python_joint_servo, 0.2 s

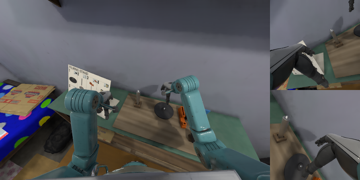R joints 25 13 -12 115 9 -96 16, 496 -211 187, 0 0 -100, 100 0 0, 96, tips 15 -12 123, 21 106 124, 4 106 125. L joints 16 -8 -21 137 -17 -115 9, 390 125 234, 0 0 -100, -100 0 0, 96, tips 15 12 123, 21 -106 124, 4 -106 125. Torso joints 384. Base. Camera 124 -3 641, 69 -2 -73, -3 -100 0
right.servo_j([0.437, 0.223, -0.214, 2.010, 0.150, -1.681, 0.287])
right.gripper.move(0.096)
right.move_thumb(0.015, -0.012, 0.123)
right.move_index(0.021, 0.106, 0.124)
right.move_middle(0.004, 0.106, 0.125)
left.servo_j([0.286, -0.138, -0.365, 2.395, -0.298, -2.011, 0.155])
left.gripper.move(0.096)
left.move_thumb(0.015, 0.012, 0.123)
left.move_index(0.021, -0.106, 0.124)
left.move_middle(0.004, -0.106, 0.125)
torso.move(0.384)
base.move(0.000, 0.000, 0.000)

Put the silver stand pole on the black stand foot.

right.servo_j([0.468, 0.224, -0.227, 1.993, 0.212, -1.677, 0.227])
right.gripper.move(0.086)
right.move_thumb(0.015, -0.001, 0.124)
right.move_index(0.021, 0.095, 0.125)
right.move_middle(0.004, 0.095, 0.125)
left.servo_j([0.290, -0.142, -0.335, 2.401, -0.283, -2.015, 0.124])
